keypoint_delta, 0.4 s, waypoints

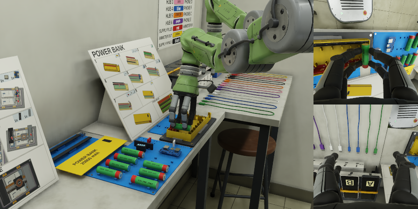R 233 277 1338, 0 100 0, -32 0 -95, 126, tips 18 -74 147, 18 74 147, -18 74 147, -18 -75 146. L 84 371 941, -14 94 -30, -39 -33 -86, 12, tips 19 13 146, 18 -15 146, -18 -15 146, -18 13 146. Base. Camera 420, 1 31 95, 100 -3 0

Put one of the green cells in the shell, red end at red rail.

R500500500500499499500500499t500500500i500500500m500500500r500500500 L499512499505503511495495490t500489495i500517493m500515494r500487494
